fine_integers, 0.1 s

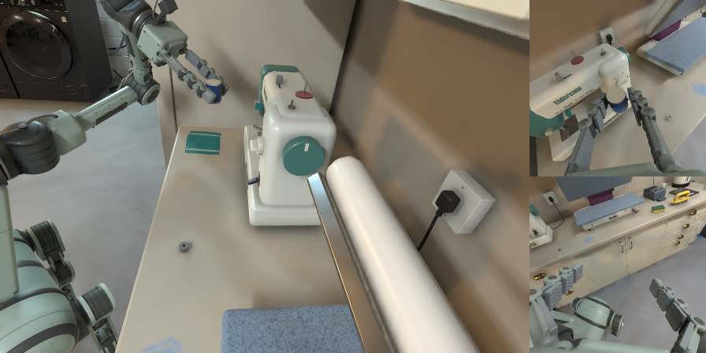R 260 -265 276, 74 38 -56, 23 -92 -32, 116. L 378 491 292, 82 23 -53, 27 -96 0, 39. Camera 822 91 525, -47 65 -60, 77 64 9
26005,-26487,27554,-24657,-974,-11946,11600,37809,49146,29219,-26153,-3523,-14478,3905

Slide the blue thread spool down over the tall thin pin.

26007,-26500,27561,-24652,-983,-11930,11600,38584,50509,31622,-25794,-4350,-14278,2412
